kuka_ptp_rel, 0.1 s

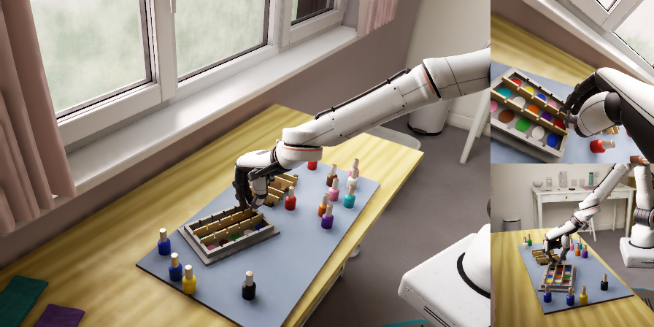R joints -47 15 111 -64 42 75, 539 380 63, 6 0 -100, 100 0 6, 10, tips 21 51 176, 34 82 178, 9 82 178, -14 57 88, -30 55 81. Torso joints 345. Camera -210 923 782, 69 -48 -54, -55 -83 3

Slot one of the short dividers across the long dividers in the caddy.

PTP_REL {A1 0.97, A2 -1.04, A3 0.75, A4 1.71, A5 -2.78, A6 -3.49}
GRIP(10.1)
